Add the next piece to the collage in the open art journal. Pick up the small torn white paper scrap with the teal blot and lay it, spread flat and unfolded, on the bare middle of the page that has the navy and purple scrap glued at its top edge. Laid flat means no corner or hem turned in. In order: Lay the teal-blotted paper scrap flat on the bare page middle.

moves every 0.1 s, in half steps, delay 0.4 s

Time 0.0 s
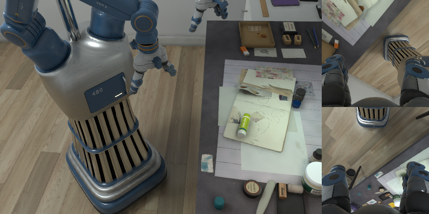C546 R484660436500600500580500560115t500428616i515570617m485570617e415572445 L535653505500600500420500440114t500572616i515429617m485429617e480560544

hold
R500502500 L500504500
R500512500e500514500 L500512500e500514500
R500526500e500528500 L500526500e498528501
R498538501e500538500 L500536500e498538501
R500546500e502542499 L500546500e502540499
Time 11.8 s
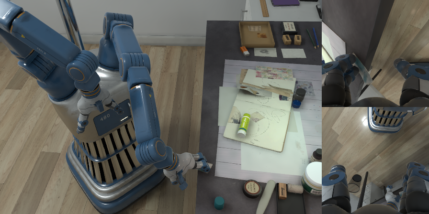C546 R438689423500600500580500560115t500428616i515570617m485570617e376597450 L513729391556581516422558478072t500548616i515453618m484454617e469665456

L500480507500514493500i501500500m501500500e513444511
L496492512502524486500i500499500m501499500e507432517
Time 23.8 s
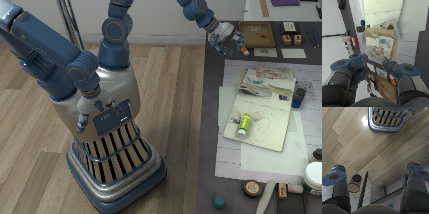C546 R438689423500600500580500560115t500428616i515570617m485570617e376597450 L561683503569569478434572520025t500524616i515477617m485477617e475597550

hold
hold
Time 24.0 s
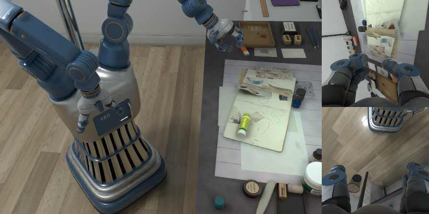C546 R438689423500600500580500560115t500428616i515570617m485570617e376597450 L561680503569569479434572520025t500524616i515477617m485477617e473596550

hold
hold
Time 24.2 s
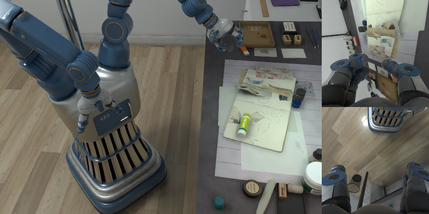C546 R438689423500600500580500560115t500428616i515570617m485570617e376597450 L561680503569569479434572520025t500524616i515477617m485477617e473596550

hold
hold
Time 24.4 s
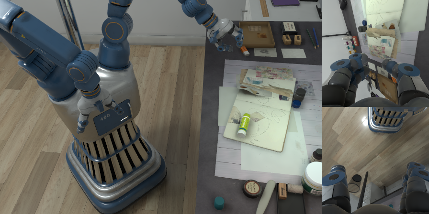C546 R438689423500600500580500560115t500428616i515570617m485570617e376597450 L561680503569569479434572520025t500524616i515477617m485477617e473596550

hold
hold
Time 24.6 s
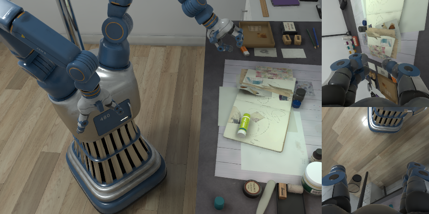C546 R438689423500600500580500560115t500428616i515570617m485570617e376597450 L561680503569569479434572520025t500524616i515477617m485477617e473596550

hold
hold
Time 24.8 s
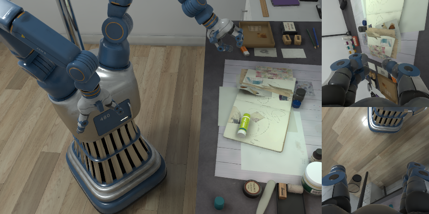C546 R438689423500600500580500560115t500428616i515570617m485570617e376597450 L561680503569569479434572520025t500524616i515477617m485477617e473596550

done
